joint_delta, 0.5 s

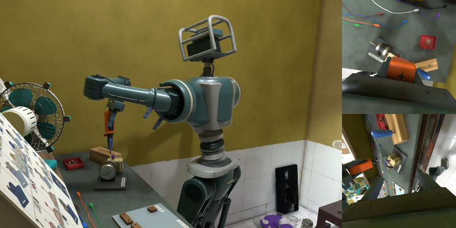R joints 102 42 -108 125 -85 32 -95, 368 12 1087, 7 71 -70, -6 -70 -71, 90. L joints 107 53 -100 120 -95 101 -50, 416 263 1111, 14 31 -94, 91 -42 0, 42. Torso joints 482. Base. Camera -700 1182 1440, 61 -77 -19, -78 -62 3

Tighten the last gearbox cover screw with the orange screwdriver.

R498498500496503500497500 L475500487499473479505490 B500500500
